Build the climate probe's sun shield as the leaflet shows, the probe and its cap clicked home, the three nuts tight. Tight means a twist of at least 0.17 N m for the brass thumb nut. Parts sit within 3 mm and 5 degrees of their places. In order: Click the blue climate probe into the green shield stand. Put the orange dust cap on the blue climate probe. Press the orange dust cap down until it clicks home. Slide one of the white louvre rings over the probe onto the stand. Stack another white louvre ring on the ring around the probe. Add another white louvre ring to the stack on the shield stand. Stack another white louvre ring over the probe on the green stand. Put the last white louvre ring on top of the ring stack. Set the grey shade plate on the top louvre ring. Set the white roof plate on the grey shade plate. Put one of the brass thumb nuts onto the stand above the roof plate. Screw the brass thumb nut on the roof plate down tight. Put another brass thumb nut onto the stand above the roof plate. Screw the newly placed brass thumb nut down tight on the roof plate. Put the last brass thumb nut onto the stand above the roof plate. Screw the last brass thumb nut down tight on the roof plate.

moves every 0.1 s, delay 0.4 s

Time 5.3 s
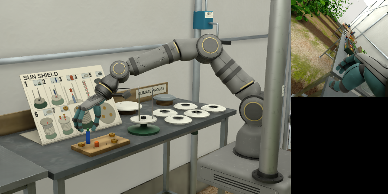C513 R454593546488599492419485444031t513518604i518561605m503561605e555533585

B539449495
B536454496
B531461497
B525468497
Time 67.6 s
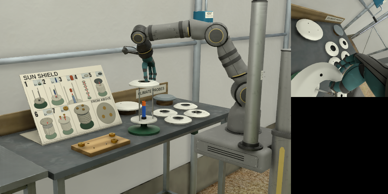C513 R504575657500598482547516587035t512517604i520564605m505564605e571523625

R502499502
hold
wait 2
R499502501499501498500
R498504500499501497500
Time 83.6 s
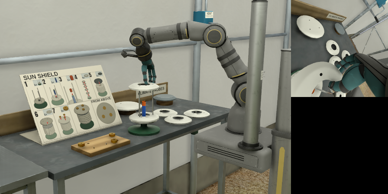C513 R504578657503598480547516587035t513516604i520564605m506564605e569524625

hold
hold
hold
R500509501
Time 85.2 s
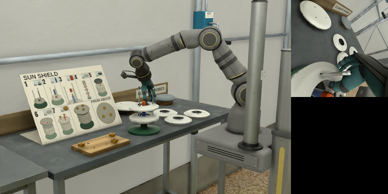C513 R504603657505598479547516587035t513516604i520564605m506563605e564527626

R501503501t501500500i500501500m500501500
Rt501499500m500501500
Rt500498500i500502500m500502500
Ri500502500m500502500
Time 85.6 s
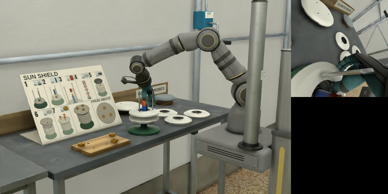C513 R504607657505598479547516587036t513515604i520564605m506564605e563528626

hold
Rt500499500
Rt500499500
Rt500499500
R501498501
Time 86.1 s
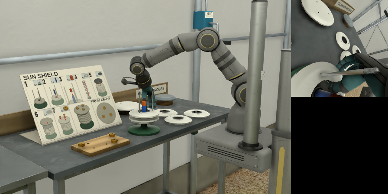C513 R504607657505598479547516587041t513513605i520566605m506566605e563528626

R501490501
R500481501
R500470501m499500500
R500463501
R501451501
R501443501
R502441501500501500500
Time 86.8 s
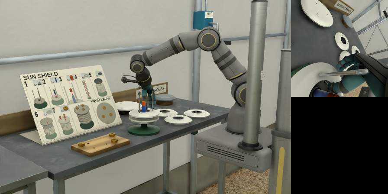C513 R504601657505598479547516587041t513513605i520566605m506566605e565527626

R504446503500502500500t500498500i500502500m500502500
R514459508500506500500
R525473515500510500500
R539491522500516500500
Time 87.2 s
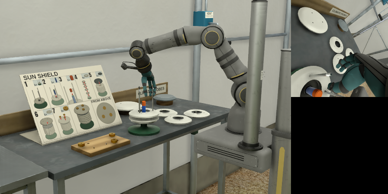C513 R504582657505598479547516587041t513513605i520566605m505566605e568525626

R547505527500519501500
R550518529501521501500
R548525527501522500500
R543529524501522500500
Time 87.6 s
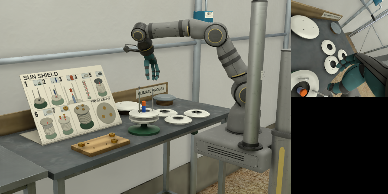C513 R510571661503598479555516582044t513511605i520568605m505568605e574522626

R538531521500522500500
R533532518500522501500
R530533517500522500500
R526532515501522500500
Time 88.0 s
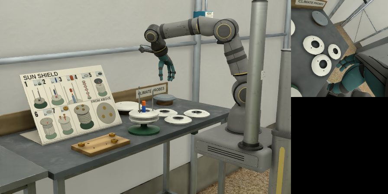C513 R529579671495598480577516562045t513511605i520568605m505568605e582518628

R523532513501522500500
R520532511501522501500
R518531510501522501500
R515531508501523500500
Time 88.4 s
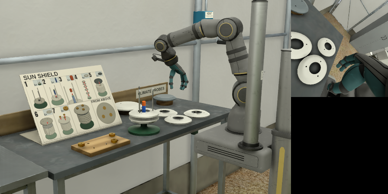C513 R540591678490598483591517539045t513511605i520568605m505568605e584518630

R513530507501522500500
R510529505501521500500
R507526504500520500500
R504521502500516500500
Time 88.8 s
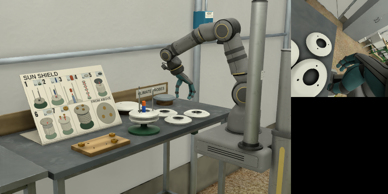C513 R546601681485598487597517515045t513511605i520568605m505568605e580520632

R502514502500511500500
R501507501500506501500
hold
R500500500
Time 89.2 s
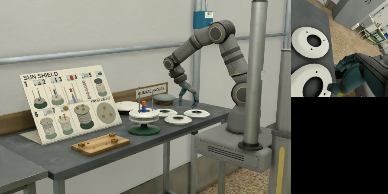C513 R550612683482598492598517487045t513511605i520568605m505568605e575522636

R500500500
hold
hold
hold
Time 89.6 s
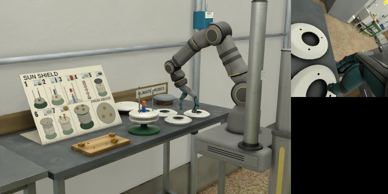C513 R550614683481598493597517481045t513511605i520568605m505568605e575523636

R502508500
R504517499
R505522499
R504521500
R502519500
R501517500
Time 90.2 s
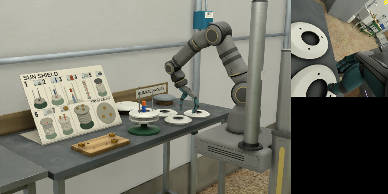C513 R550617683481598493597517482045t513511605i520568605m505568605e574523637

R500511500
hold
hold
hold
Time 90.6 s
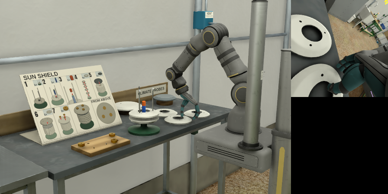C513 R551625683481598493597517482045t513511605i520568605m505568605e571525638

R500501501t500502500i500499500m500499500
R500501501501499500500t500506499i500497500m500497499
Rt500505500i500495500m500495500
R500501500t500505500i500495500
Ri500495500m500496500
Rt500499500i500501500m501500500
Rt500504500i500499500m500499500
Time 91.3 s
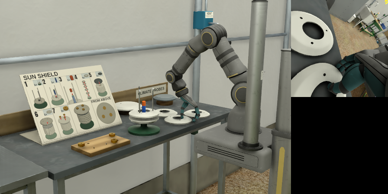C513 R551626683481598494597517482040t513514604i520567605m505566605e570526639

Rt500509499i499497500m500497499
hold
R500499501i499496500m500495499
R500492501t500508498
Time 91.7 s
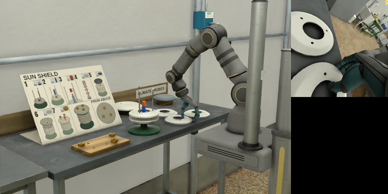C513 R551626683481598494597517483037t513514605i520564605m505564605e570526638

R500483501i500496499
R500474501500498500500
R500469501500495500500
R499465502500489499500
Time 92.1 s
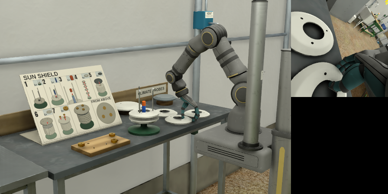C513 R551626683481598494597517483035t513516605i520564605m505564605e570526638

R498461503500484499500
R496457504500480500500
R494455505499478500500
R491454506499478500500
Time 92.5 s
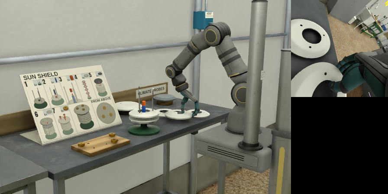C513 R551615683482598493598517488035t513516604i520563605m505564605e576522636

R488454506500477499500
R484454505500477500500
R481455503500477500500
R477457500500478500500
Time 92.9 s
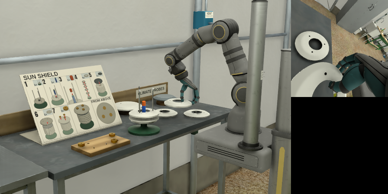C513 R550601684484598489598517511035t513516604i520563605m505564605e583519632

R473459496500478500500t501508499
R469462492500478500500
R465465488500478500500
R462471483501478500500
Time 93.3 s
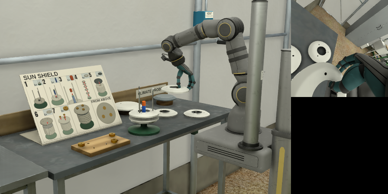C513 R543582685489598484589517542035t513516604i520563605m505564605e585518630

R459477479500477500500
R457484474500477500500
R456490471500478500500
R456499467500478500500
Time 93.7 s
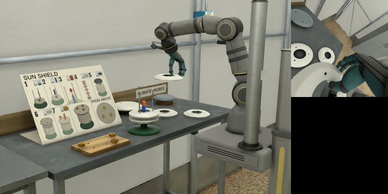C513 R532570682493598483576516562035t513516604i520563605m505564605e583519629

R458506466500478500500
R463515468500479500500
R469520472500481501500
R479522480500484501500
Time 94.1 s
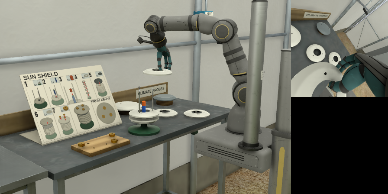C513 R517565672499598482556516582035t513516604i520563605m505564605e577521628

R488520489500489501500
R496513496499494500500
R499506500
hold
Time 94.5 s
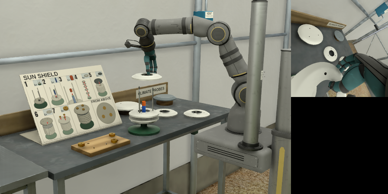C513 R503571659504598483531515594035t513516604i520563605m505564605e572522625

R500500501500500501500
R501499501
hold
hold
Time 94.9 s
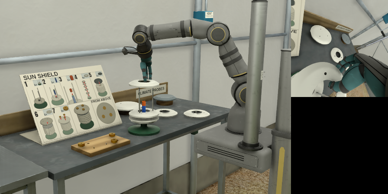C513 R502575658505598482525516595035t513516604i520563605m505564605e572522625

R500501501500499499500
R499502501500499498500
R499505501
R499506501500500499500
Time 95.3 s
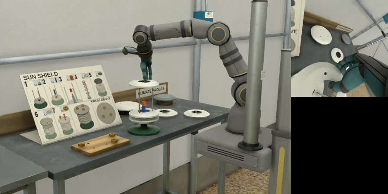C513 R502575658504598483525516596035t513516604i520563605m505564605e573522625

R500506501
R500504501
hold
R500501502
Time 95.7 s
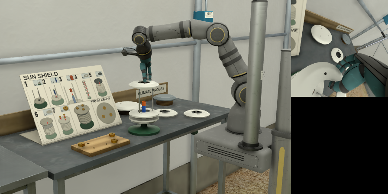C513 R501576658507598483525515596035t513516604i520563605m505564605e572523625

R501501501
hold
R502500501
hold
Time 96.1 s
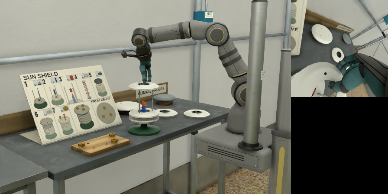C513 R501578658507598483525515596035t513516604i520563605m505564605e571523625

R501501502
R500501501
hold
hold
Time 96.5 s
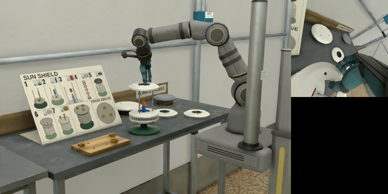C513 R501578658507598483525515596035t513516604i520563605m505564605e571523625

R500509501
R500520501500500499500
R501531501
R501535500
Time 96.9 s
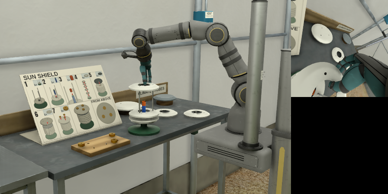C513 R501578658507598483525515596035t513516604i520563605m505564605e571523625

R501537501
R501536501
R501529501500500499500
R500521501
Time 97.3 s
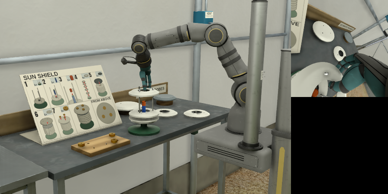C513 R501590658508598483525514596035t513516604i520563605m505564605e570524625

R500515501
R500512501t501506499i499497500m500497499
R501507501t500502500i500499500m500499500
R501503502t500499500i500501500m500501500
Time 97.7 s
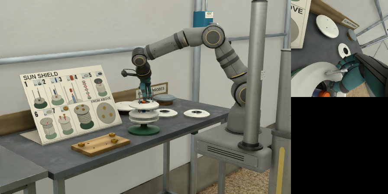C513 R501599658509598483525514596035t513516604i520563605m505564605e567525625

Rt500499500i500501500m500501500
Rt500498500i500502500m500502500
Ri500502500m500502500
hold
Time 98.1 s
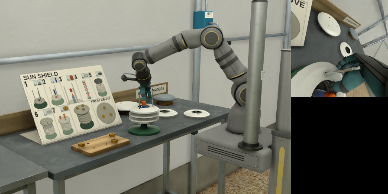C513 R501603658508598483525514596037t513514604i520564605m505564605e566526625

hold
hold
R500491501
R500481500
R500469500
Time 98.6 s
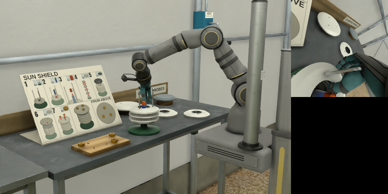C513 R502603658508598483525514596041t513513604i520566605m505566605e566526625

R500461500
R500451501499500500500t500499500
R501444502t500498500i500502500m500502500
R504446505500502500500
R509454510500504500500
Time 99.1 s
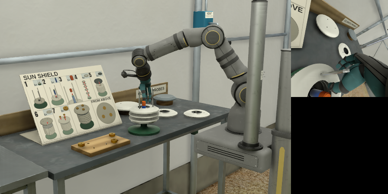C513 R501595658508598483525514596041t513513604i520566605m505566605e568524625

R519470520500507500500
R528483530500509500500
R537495539501512500500
R542503544501513500500
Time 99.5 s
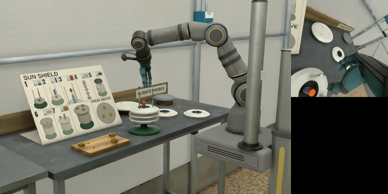C513 R502574660508598483527515595044t513511604i520568605m505568605e571523626

R546509545500514500500
R547513545500514500500
R547516543500513500500
R546519542501513500500
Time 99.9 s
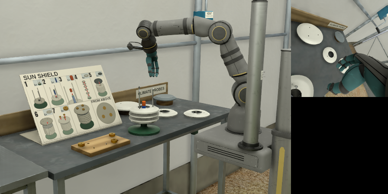C513 R514570672505598482540514591044t513511604i520568605m505568605e577520628

R547521541501513500500
R547523540500513500500
R546526538500513500500
R546529535500513501500
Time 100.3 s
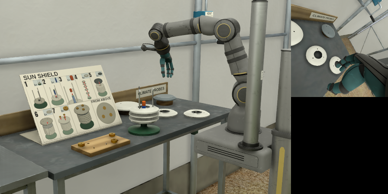C513 R531576688502598482554515583044t513511604i520568605m505568605e583518630

R545532533500513501500
R545534531500513501500
R544537529500512501500
R543540526500512501500
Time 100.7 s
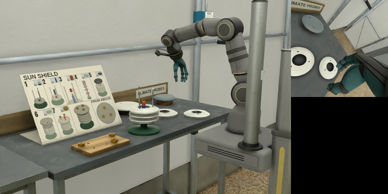C513 R546584700499598482566515574044t513511604i520568605m505568605e585518633

R539542521500512501500
R534543517500511501500
R524537511500509501500
R515528506500506500500
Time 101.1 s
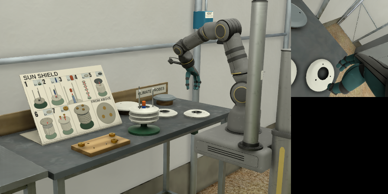C513 R562597711494598482577516562044t513511604i520568605m505568605e583520639

R506516502
R502507500500501500500
R500501500
hold
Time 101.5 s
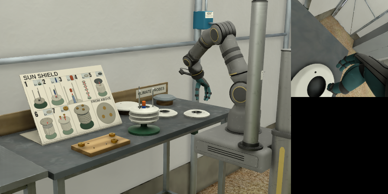C513 R573612717491598482584518551044t513511604i520568605m505568605e579524645

hold
hold
hold
R499500500
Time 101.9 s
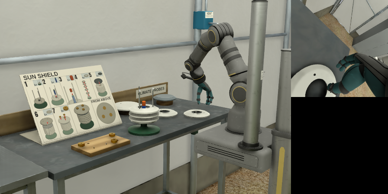C513 R574615717490598482585517550044t513511604i520568605m505568605e578524646

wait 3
R502508501
R504517502
R504522503501501500500
R503521502
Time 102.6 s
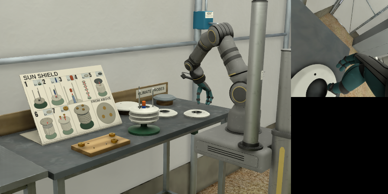C513 R574615717490598482585517550044t513511604i520568605m505568605e578524645

R502518501
R501516500
R500511501
hold
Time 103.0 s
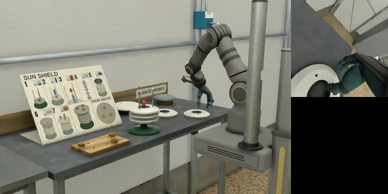C513 R575621718490598483585517550044t513511604i520568605m505568605e576526648

hold
hold
R501500500t499502500i500498500m500498500
R501501500t500505500
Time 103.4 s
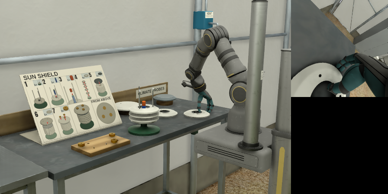C513 R575626718490598483585517550044t513511604i520568605m505568605e574528650

Rt500502500i500498500
R500501500t500505500i500495500m500495500
R500501500499499500500
Rt500504500i500495500m500495500
Rt500502500i499500500m500499500
Rt500506499i499498500m500498499
